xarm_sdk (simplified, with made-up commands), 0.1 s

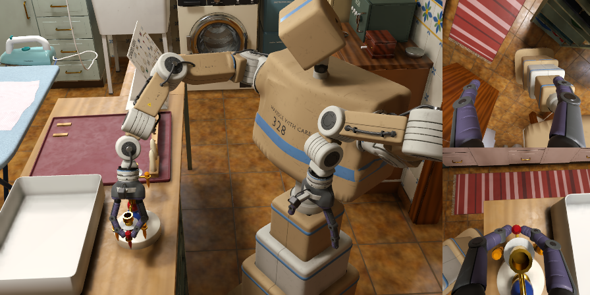R 601 -129 953, 33 38 -86, 75 -66 0, 12, tips 0 -15 146, 0 14 147. L 260 229 1040, 0 0 -100, 0 -100 0, 126, tips 0 75 146, 0 -74 147. Base. Camera 957 760 1894, -50 -64 -58, -79 62 -1
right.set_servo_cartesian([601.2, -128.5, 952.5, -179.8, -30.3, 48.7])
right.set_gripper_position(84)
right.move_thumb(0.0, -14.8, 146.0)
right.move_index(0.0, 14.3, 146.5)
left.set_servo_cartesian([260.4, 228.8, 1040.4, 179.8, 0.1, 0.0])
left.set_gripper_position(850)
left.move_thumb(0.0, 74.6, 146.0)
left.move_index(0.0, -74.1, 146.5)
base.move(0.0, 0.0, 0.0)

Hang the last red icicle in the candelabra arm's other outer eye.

right.set_servo_cartesian([601.3, -128.1, 946.5, -179.9, -30.3, 48.7])
right.set_gripper_position(0)
right.move_thumb(0.0, -9.5, 143.9)
right.move_index(0.0, 6.2, 143.5)
left.set_servo_cartesian([260.3, 228.9, 1040.4, 179.8, 0.1, 0.0])
base.move(0.1, 0.2, 0.0)
